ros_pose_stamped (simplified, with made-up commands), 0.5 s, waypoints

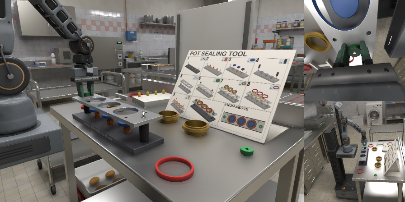R 324 55 103, -1 0 -100, -100 -2 1, 29. Base. Camera 24 -754 273, 60 76 -24, 78 -62 -1
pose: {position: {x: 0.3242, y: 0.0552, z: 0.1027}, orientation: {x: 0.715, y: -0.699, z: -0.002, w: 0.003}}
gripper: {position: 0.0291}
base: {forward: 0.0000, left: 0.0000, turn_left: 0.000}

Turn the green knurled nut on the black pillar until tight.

pose: {position: {x: 0.3242, y: 0.0554, z: 0.1026}, orientation: {x: 0.623, y: -0.782, z: -0.002, w: 0.003}}
gripper: {position: 0.0235}
